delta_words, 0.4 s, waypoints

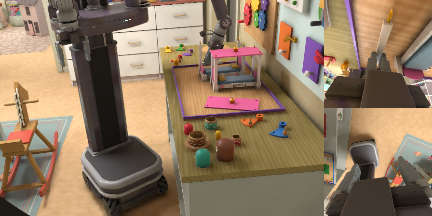R -370 413 1284, 0 100 0, -84 0 -54, 94. L 199 614 1740, -42 91 -2, 5 0 -100, 11. Base. Camera 667, -3 45 89, 100 7 0

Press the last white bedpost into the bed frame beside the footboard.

R left 1 tipaway 0 L left 73 up 130 near 17 tipaway 2 ccw 1 tipright 22 close 11
